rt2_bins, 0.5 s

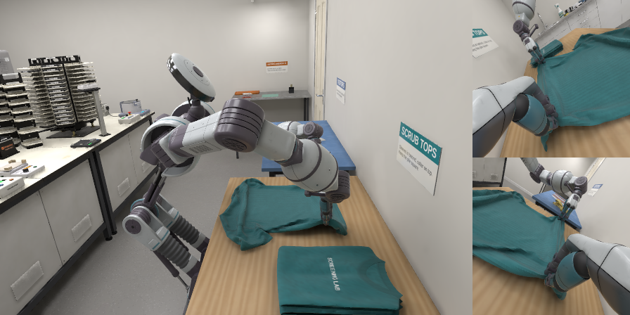R 683 -211 75, 0 8 -100, 9 99 8, 0, tips 22 46 154, 31 64 155, 6 61 153. L 685 194 78, 1 -7 -100, -9 99 -7, 0, tips 22 -46 154, 31 -63 155, 6 -57 153. Base. Camera 490 -1328 763, -13 93 -35, 99 11 -7

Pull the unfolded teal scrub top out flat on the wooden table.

0 117 126 180 139 127 119 255 128 128 128 128 128 128 128 128 128 116 142 179 117 127 138 255 128 128 128 128 128 128 128 128 128 128 128 128
